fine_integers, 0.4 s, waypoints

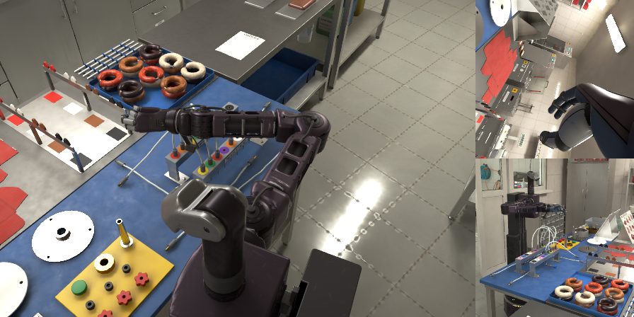R 483 -364 356, 86 -40 -31, 48 83 27, 28, tips 13 19 104, 20 60 105, 5 59 105, -8 33 56, -18 32 50. Base. Camera -95 277 1077, 27 -63 -73, -91 -40 0
48295,-36427,35613,6658,17634,-1015,2802,1279,1891,10432,1977,5972,10499,491,5935,10483,-801,3347,5558,-1754,3245,4958,0,0,0

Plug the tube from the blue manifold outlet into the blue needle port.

48303,-36401,35614,6657,17631,-1012,2805,1275,1902,10432,1961,6025,10499,488,5940,10480,-807,3417,5575,-1732,3238,4960,1873,3884,-290
